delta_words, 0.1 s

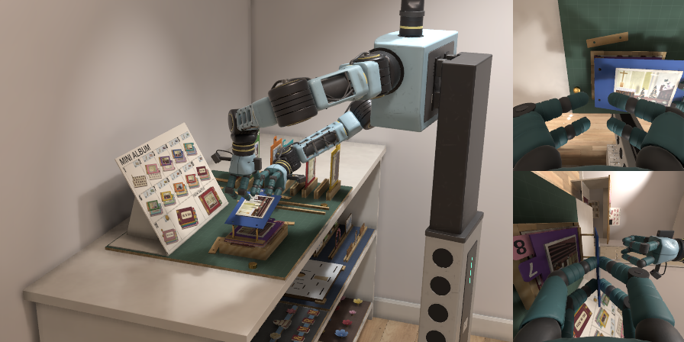R 19 715 1925, -36 18 -92, -7 -98 -17, 0, tips 19 -6 130, 19 5 130, -19 5 130, -19 -6 130. L -36 681 1788, 0 100 0, 36 0 93, 21, tips 19 18 109, 19 -19 109, -19 -18 109, -19 19 109. Base. Camera 1669, 0 32 95, 100 0 0

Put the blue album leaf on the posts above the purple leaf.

R right 1 down 3 tipaway 0 open 1t500522487i500465472m500464469r500536472 L right 0t500500500i500500500m500500500r500500500 B500500500
